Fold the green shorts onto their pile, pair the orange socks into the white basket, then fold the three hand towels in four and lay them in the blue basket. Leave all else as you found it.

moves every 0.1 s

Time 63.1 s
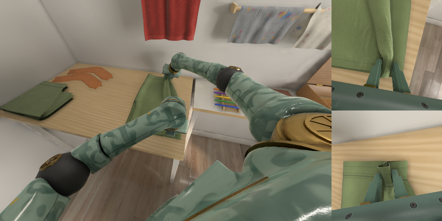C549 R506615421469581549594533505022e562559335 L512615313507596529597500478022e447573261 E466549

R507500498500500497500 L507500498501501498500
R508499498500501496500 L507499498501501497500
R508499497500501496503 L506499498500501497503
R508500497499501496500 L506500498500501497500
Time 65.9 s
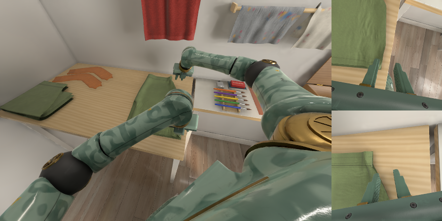C549 R526606407489587548599513500028e583552331 L522604310522593530595486473031e449572262 E466549

R501486496 L497489498
R500485496 L496488498
R500485496 L496489499
R500487497 L496491500
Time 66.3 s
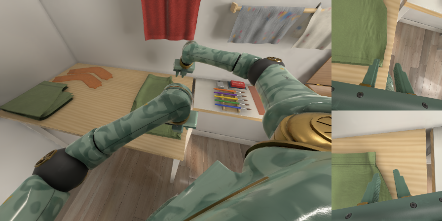C549 R526600406489587548599513500028e585550331 L521599310522593530595486473031e447570263 E466549

R500489498 L496492499
R500491498 L497493499
R500494498 L498495499
R500497499
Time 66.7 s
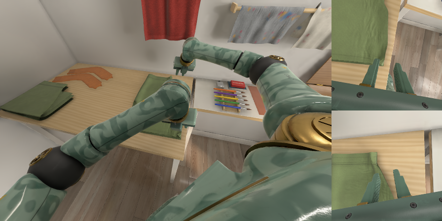C549 R526597405489587548599513500028e586549330 L520597309522593530595486473031e446568263 E466549

hold
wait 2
L500499500
L498498501500499499500
L496497503500497498500e497505498
